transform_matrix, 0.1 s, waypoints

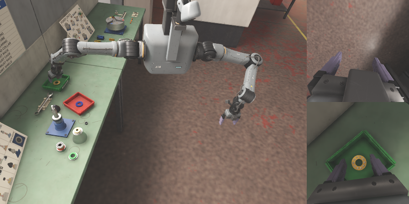R -144 -834 955, -34 -34 -88, -70 71 0, 70. L 298 444 917, 0 0 -100, 0 -100 0, 94. Base. Camera 1147 -259 2043, -68 12 -72, 9 99 8
right matrix: -0.626 -0.700 -0.344 -0.144 -0.614 0.714 -0.337 -0.834 0.481 0.000 -0.877 0.955; gripper: 0.070
left matrix: 1.000 0.000 0.000 0.298 0.000 -1.000 0.000 0.444 0.000 0.000 -1.000 0.917; gripper: 0.094
base: 0.000 0.000 0.000

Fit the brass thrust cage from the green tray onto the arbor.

right matrix: -0.625 -0.701 -0.344 -0.144 -0.613 0.714 -0.339 -0.835 0.483 -0.001 -0.876 0.944
